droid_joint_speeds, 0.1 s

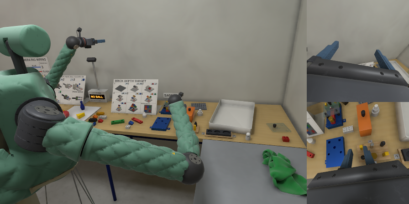R joints 60 27 -68 98 -130 57 23, 864 84 138, 48 51 -71, 71 -70 -2, 32. L joints -6 68 51 136 -140 76 39, 548 634 627, 92 37 -7, 37 -93 -2, 110. Torso joints 705. Base. Camera 133 -950 767, 43 82 -39, 87 -49 -9

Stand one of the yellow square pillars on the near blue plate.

[-0.04, -0.15, -0.07, -0.28, -0.07, -0.04, -0.05, 0.71, 0.00, 0.00, 0.00, 0.01, 0.00, 0.01, 0.00, 0.00, 0.001, 0.000, 0.000, 0.00]
